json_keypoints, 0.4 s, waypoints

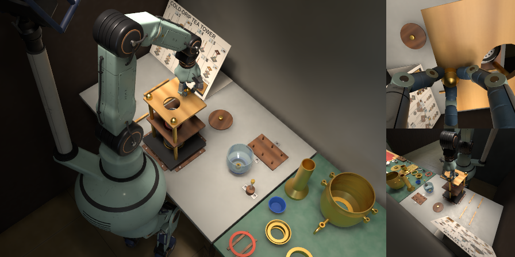R 317 -82 1030, 0 0 -100, -42 91 0, 21, tips 0 -19 146, 16 9 146, -15 10 146. Base. Camera -583 -529 2256, 51 24 -83, 43 -90 1
{"arm": {"points": [316.9, -82.0, 1150.4, 325.7, -100.5, 1030.4, 308.5, -63.7, 1030.4], "thumb": [0.0, -18.5, 146.0], "index": [15.8, 8.9, 146.1], "middle": [-15.5, 9.9, 146.0]}, "base": [0.0, 0.0, 0.000]}

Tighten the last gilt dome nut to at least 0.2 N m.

{"arm": {"points": [317.0, -81.9, 1151.2, 311.0, -93.3, 1031.2, 323.7, -71.2, 1031.2], "thumb": [0.0, -4.3, 139.0], "index": [-2.2, -1.1, 136.1], "middle": [0.8, -1.9, 136.0]}}
